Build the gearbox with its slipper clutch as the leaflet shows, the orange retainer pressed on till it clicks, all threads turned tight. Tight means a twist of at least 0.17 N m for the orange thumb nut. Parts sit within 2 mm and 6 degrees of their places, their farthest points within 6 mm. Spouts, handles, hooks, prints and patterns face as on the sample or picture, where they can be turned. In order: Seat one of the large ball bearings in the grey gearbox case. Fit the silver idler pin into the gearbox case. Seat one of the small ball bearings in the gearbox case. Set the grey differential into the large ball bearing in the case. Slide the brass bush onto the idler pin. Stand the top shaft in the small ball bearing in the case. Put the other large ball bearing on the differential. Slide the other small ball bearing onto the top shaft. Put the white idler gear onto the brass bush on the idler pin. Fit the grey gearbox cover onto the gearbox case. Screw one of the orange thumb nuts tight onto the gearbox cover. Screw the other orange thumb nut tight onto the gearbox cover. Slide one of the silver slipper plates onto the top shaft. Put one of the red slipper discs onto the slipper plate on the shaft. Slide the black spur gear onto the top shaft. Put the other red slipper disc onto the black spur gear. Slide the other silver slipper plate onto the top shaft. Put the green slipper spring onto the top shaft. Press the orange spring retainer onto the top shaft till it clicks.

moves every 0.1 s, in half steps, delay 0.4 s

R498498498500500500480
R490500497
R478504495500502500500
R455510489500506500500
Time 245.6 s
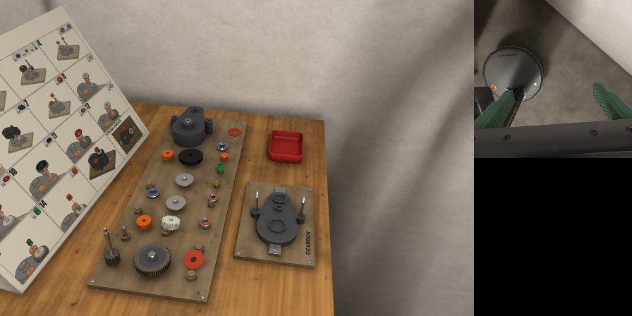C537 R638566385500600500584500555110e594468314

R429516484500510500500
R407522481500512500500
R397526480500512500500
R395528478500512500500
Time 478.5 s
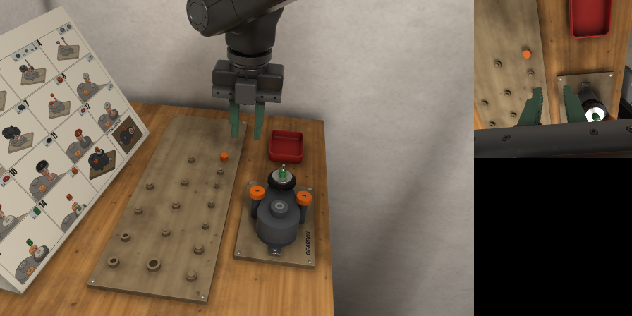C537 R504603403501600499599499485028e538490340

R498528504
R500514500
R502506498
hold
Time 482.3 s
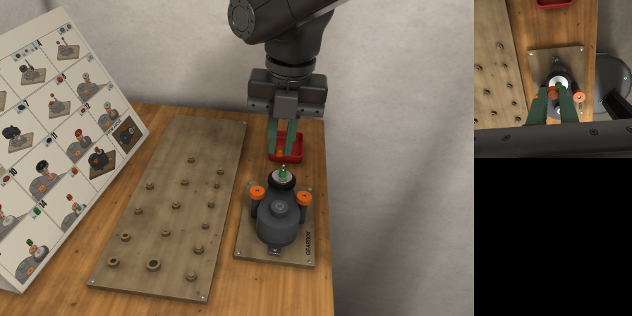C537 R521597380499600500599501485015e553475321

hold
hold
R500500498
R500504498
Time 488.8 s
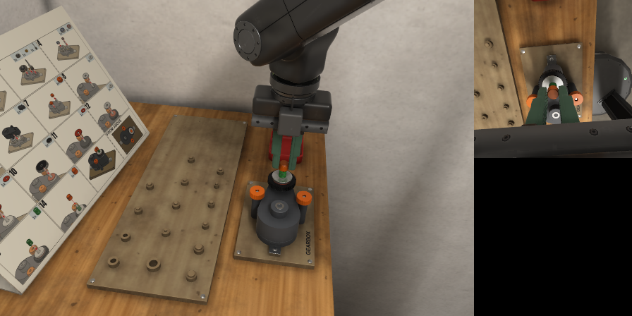C537 R522602380500600500599500485015e551476323

R500496498
hold
R502494500
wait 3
R500498498
R500500498500500500511
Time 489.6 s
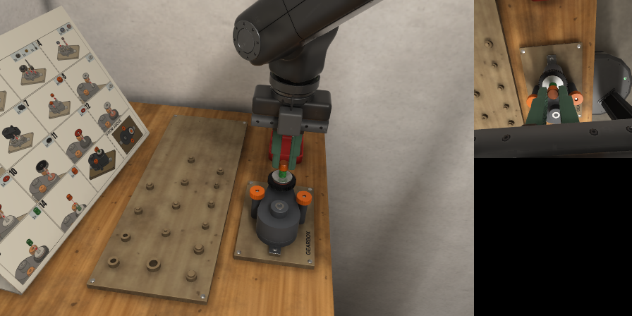C537 R522602380500600500599500485015e551476323

R502502498
hold
hold
R500498498500500500540
R500490498500500500540
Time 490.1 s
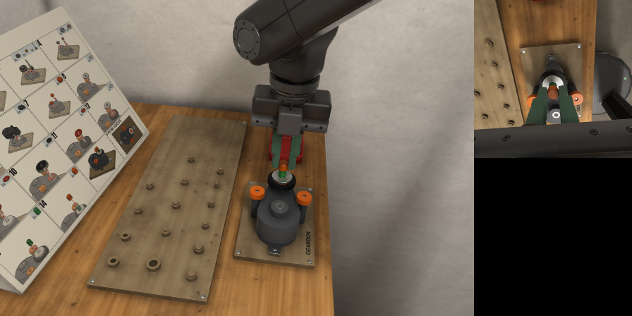C537 R522602380500600500599500485015e551476323

R502478498502500500533
R502458498
R502440498500500500500
R502428498
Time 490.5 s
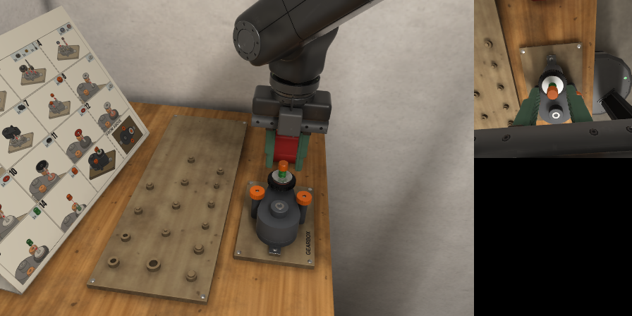C537 R522602380500600500599500485047e551476323

R502426500
R500434500
R500448498
R500466498
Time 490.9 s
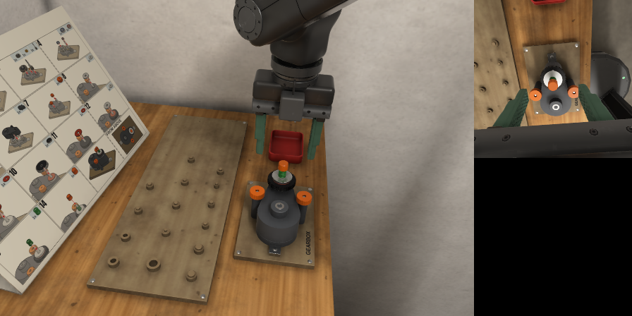C537 R522594380500600500599500485080e555473319

R500478500
R502490500
hold
hold
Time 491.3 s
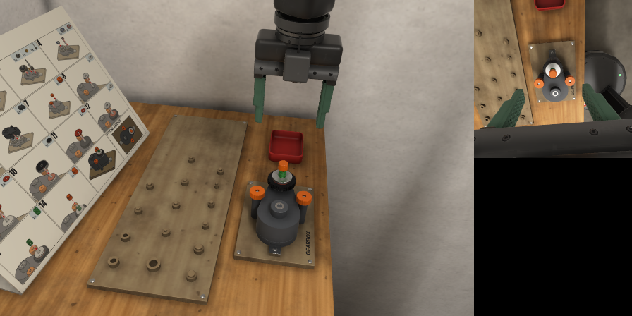C537 R522579380500600500599500485080e561470312

hold
hold
hold
hold
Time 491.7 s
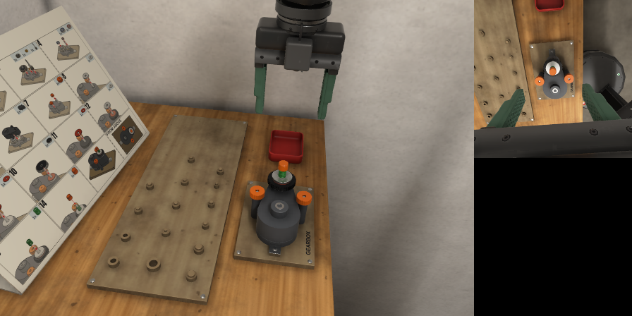C537 R522577380500600500599500485080e562470312

hold
hold
hold
hold
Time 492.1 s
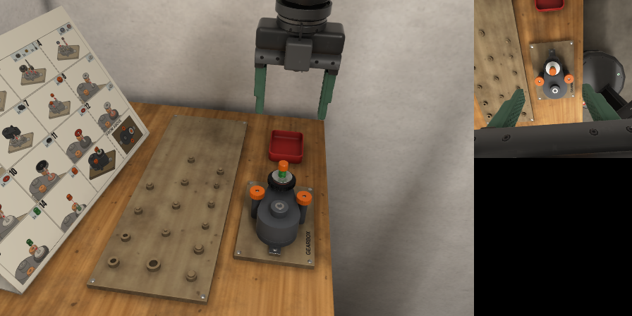C537 R522577380500600500599500485080e562470312

hold
hold
hold
hold
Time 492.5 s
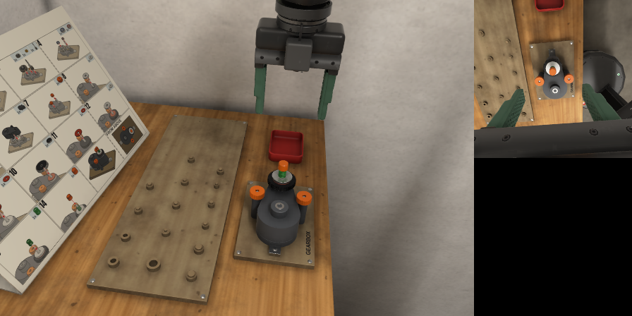C537 R522577380500600500599500485080e562470312

done
